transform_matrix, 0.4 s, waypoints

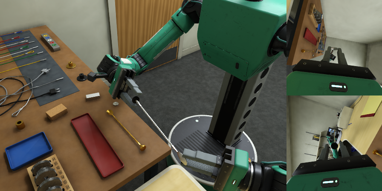R 626 31 210, 13 99 0, 43 -6 -90, 36. L 651 282 210, 55 -84 0, 1 1 100, 23. Camera 917 463 651, -46 -62 -64, -80 60 1
right matrix: 0.895 0.427 0.127 0.626 -0.114 -0.057 0.992 0.031 0.431 -0.902 -0.002 0.210; gripper: 0.036
left matrix: 0.835 0.009 0.549 0.651 0.549 0.006 -0.836 0.282 -0.011 1.000 0.001 0.210; gripper: 0.023

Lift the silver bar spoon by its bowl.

right matrix: 0.210 0.969 0.128 0.626 -0.025 -0.126 0.992 0.031 0.977 -0.211 -0.002 0.210
left matrix: 0.837 0.022 0.546 0.651 0.546 0.003 -0.838 0.283 -0.020 1.000 -0.009 0.210; gripper: 0.000
